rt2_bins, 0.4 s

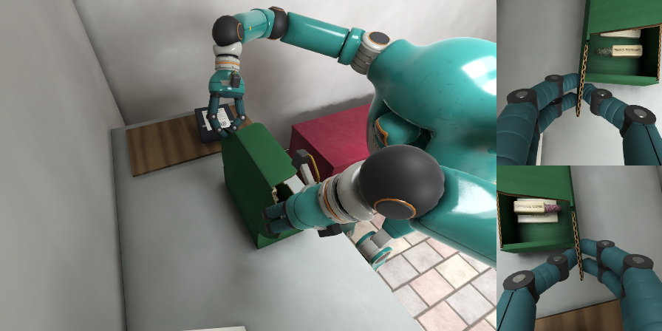R 606 -142 159, 25 50 -83, 97 -9 24, 0, tips 0 -8 145, 12 7 146, -12 8 146. L 608 134 155, 23 -50 -84, -97 -6 -23, 0, tips 0 9 145, 12 -6 147, -12 -7 146. Base. Camera 755 340 530, -29 -66 -70, -92 40 0

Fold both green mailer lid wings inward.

0 114 137 126 148 147 14 255 128 128 128 128 128 128 128 127 128 114 120 126 110 146 244 255 128 128 128 128 128 128 128 129 127 128 128 128
